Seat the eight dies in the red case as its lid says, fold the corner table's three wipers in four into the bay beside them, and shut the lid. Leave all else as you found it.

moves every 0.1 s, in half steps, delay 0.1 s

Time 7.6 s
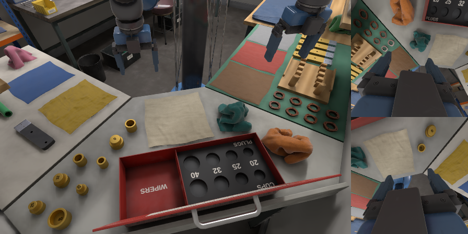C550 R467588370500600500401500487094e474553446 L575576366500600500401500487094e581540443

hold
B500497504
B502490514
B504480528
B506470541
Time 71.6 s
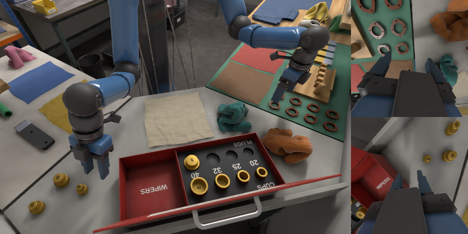C550 R436625300490594467405501531041e449607391 L601630382500600500423500436094e565594450

R414512483500488503500
R435528488499492501500
R460546494500496500500
R484556498
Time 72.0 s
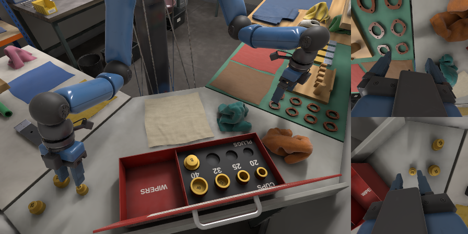C550 R419630297492594466403500524041e441605389 L601630382500600500423500436094e565594450

R497556500
R501546501
R501534501500500500500
R500528500
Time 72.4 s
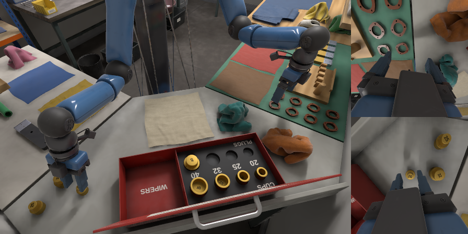C550 R418642297492594467403500523041e441606392 L601630382500600500423500436094e565594450

R499524501
R499514501
hold
hold
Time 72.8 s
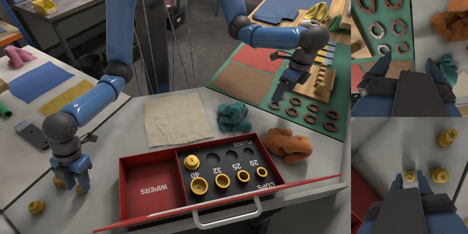C550 R418646297492594467403500523041e441607393 L601630382500600500423500436094e565594450

hold
R500498500500500500460
hold
hold
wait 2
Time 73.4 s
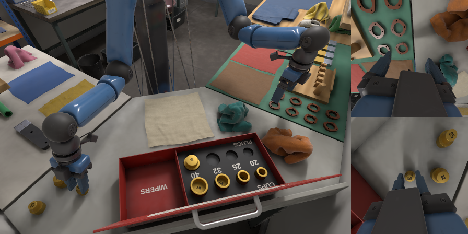C550 R418646297492594467403500523026e441607393 L601630382500600500423500436094e565594450

hold
hold
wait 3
R500484500
R501468501
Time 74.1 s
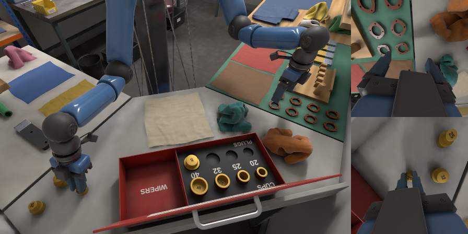C550 R418646297492594467403500523018e441607393 L601630382500600500423500436094e565594450

R507452501
R514440503500498500500
R535436507500494500500
R559436512500490500500
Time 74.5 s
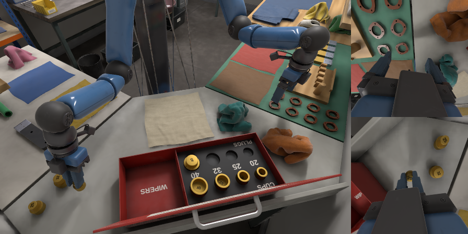C550 R420634298492594467403500522018e441606391 L601630382500600500423500436094e565594450

R575438514500488500500
R580440517500488500500
R586452517500488500500
R590468518500486500500
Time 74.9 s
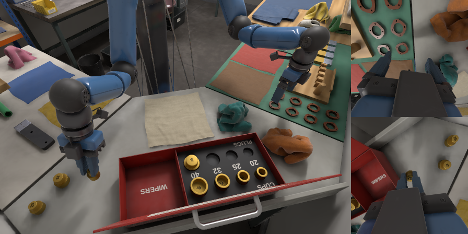C550 R437621301495594466401500514018e446606390 L601630382500600500423500436094e565594450

R596484521501484499500
R599494521501484499500
R600500520500484500500
R600502520500486500500
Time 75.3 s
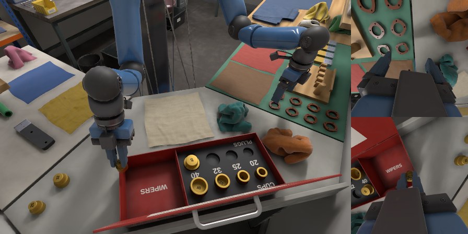C550 R458618305499594466400500502018e454607391 L601630382500600500423500436094e565594450

R599500521500486500500
R599498521500484500500
R599500521501484499500
R599500521501484499500
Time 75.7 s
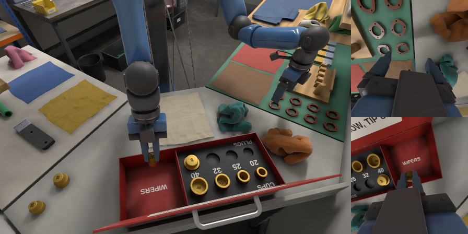C550 R481618309502594466400499491018e462608394 L601630382500600500423500436094e565594450

R599500521499484499500
R599500521499484499500
R599500521500486500500
R597498520500486500500
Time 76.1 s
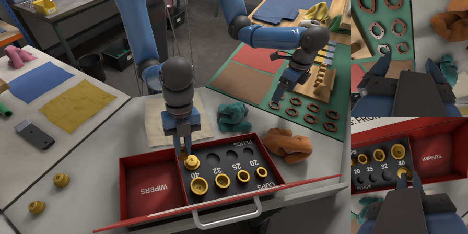C550 R503619314507594466402499479018e470607395 L601630382500600500423500436094e565594450

R599500521501484499500
R600500520501484499500
R599500521500484500500
R599498521499484499500
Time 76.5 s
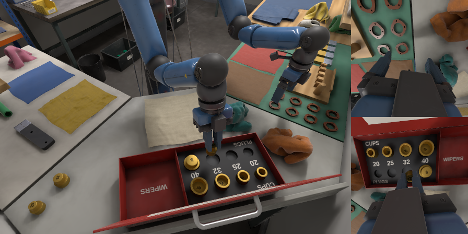C550 R525619318510594468405499468018e480604394 L601630382500600500423500436094e565594450

R597498522499486499500
R596498521500486500500
R589500519501486499500
R578504516500488497500
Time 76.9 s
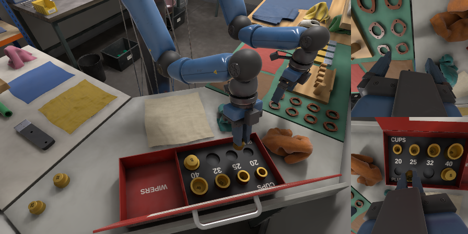C550 R546619322514594469410499457018e490600394 L601630382500600500423500436094e565594450

R551514512499492499500
R528522506500494500500
R511530503
R503532503
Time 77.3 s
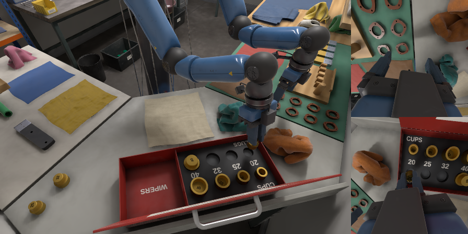C550 R557623324516594470412500452018e495597395 L601630382500600500423500436094e565594450

R499532501
R500524500
R500514500
hold
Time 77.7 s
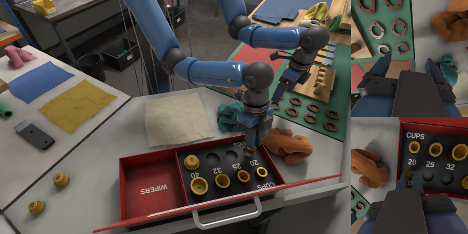C550 R557629324516594470412500452018e494598396 L601630382500600500423500436094e565594450

hold
R499498501
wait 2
R499506499
R499512499
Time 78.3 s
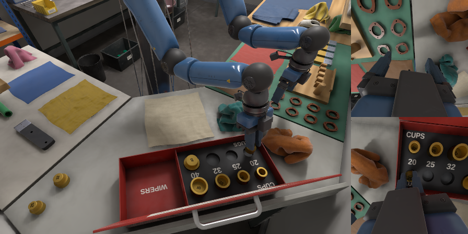C550 R557630324516594470412500452018e494598396 L601630382500600500423500436094e565594450

R497514500
R497514500
R500514500
R500514500
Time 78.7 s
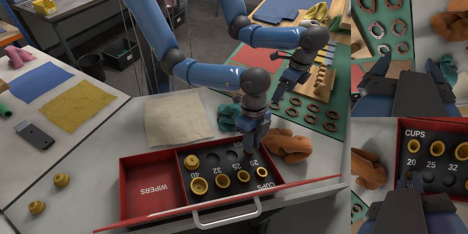C550 R556633324516594470412500452018e493599396 L601630382500600500423500436094e565594450

R500514500
R500512500
hold
hold
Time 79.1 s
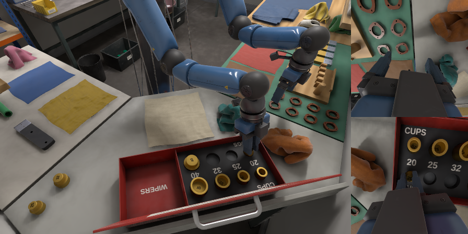C550 R556636324516594470412500452018e493599397 L601630382500600500423500436094e565594450

hold
R500500500500500500510
R500500500500500500508
hold
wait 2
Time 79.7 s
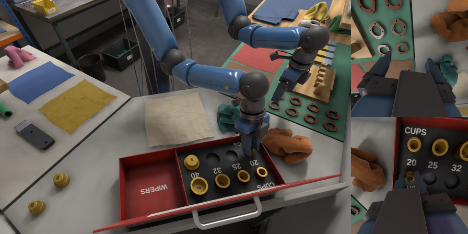C550 R556636324516594470412500452028e493599397 L601630382500600500423500436094e565594450

hold
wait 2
R499484501
R499468501
R494452500
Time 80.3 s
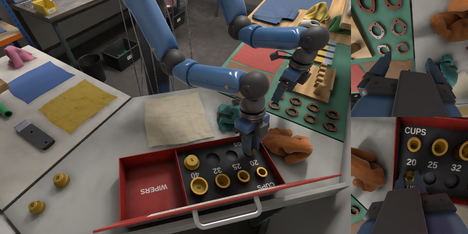C550 R556635324516594470412500452026e493599397 L601630382500600500423500436094e565594450

R484446498500504500500
R453462492500510500500
R421484488500516500500
R403498486500520500500
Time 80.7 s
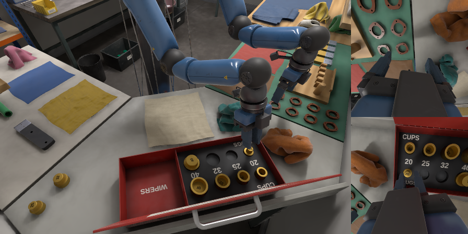C550 R552625323515594469411500455026e492599396 L601630383500600500423500436094e565594450

R397500486500522500500
R397500486500522500500
R397498486500522500500
R400498486501520501500
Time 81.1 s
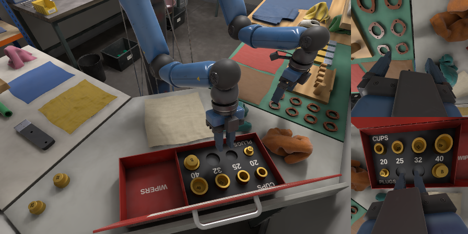C550 R529625320511594467405500470026e481605398 L601630382500600500423500436094e565594450

R400498486500520503500
R397500486499522501500
R397498486500522500500
R397498486500522500500
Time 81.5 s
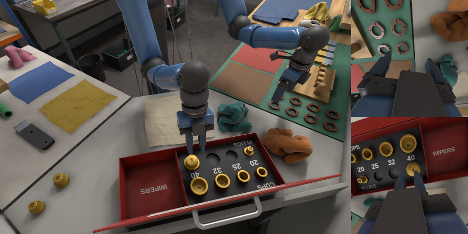C550 R507625317505594466401500486026e472609399 L601630382500600500423500436094e565594450

R398498485500522500500
R400500486500520500500
R398498487500520503500
R398498487500522503500
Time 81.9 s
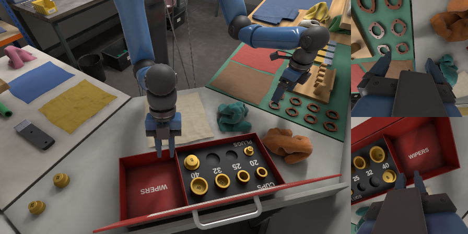C550 R484624314500594466400501502026e464611400 L601630382500600500423500436094e565594450

R398498487500522500500
R398500487500522500500
R398500487500520500500
R397498486500520500500
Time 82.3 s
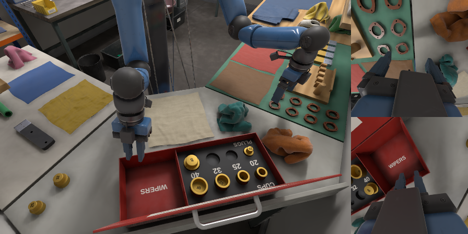C550 R462624312494594466402500518026e457611399 L601630382500600500423500436094e565594450

R398498487499522501527
R398502487499522501500
R398508487500522500500
R400512489501520501500
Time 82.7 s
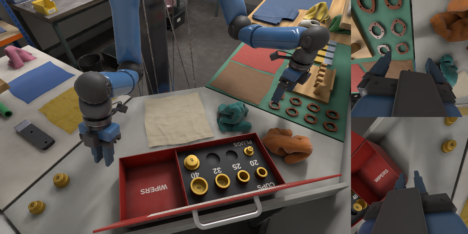C550 R439625309489594467406501534026e450610397 L601630382500600500423500436094e565594450

R401518490501520501500
R401520490499520501500
R401524490499520501500
R408526492500520500500
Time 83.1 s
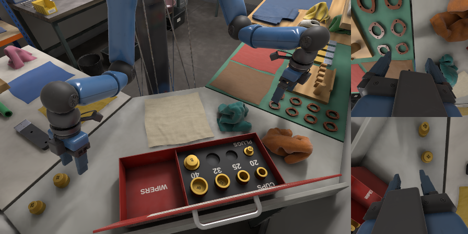C550 R416628307484594470412500548053e442608394 L601630382500600500423500436094e565594450

R417530492500518500500
R442540495499512501500
R470548498499506501500
R492544500
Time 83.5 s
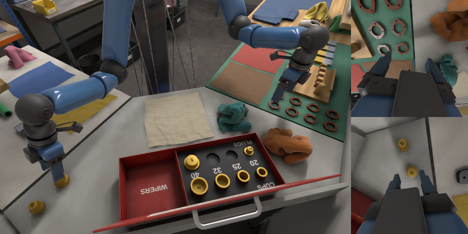C550 R399636305480594472419501559053e436606393 L601630382500600500423500436094e565594450

R500534500
R501528501
R501524501
R501514501
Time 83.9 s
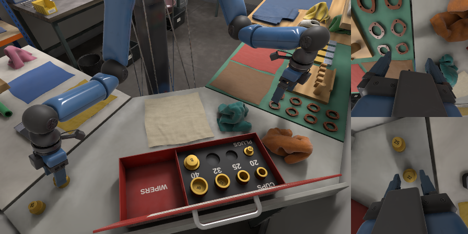C550 R398644305480594472420500559053e436607394 L601630382500600500423500436094e565594450

hold
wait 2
R500500500500500500460
R500500500500500500460
R500498500500500500460
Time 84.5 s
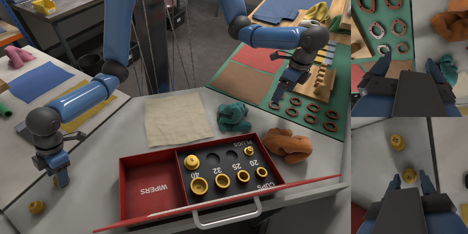C550 R398646305480594472420500559053e437608395 L601630382500600500423500436094e565594450

R500498500500500500460
R500500500500500500468
hold
hold
hold
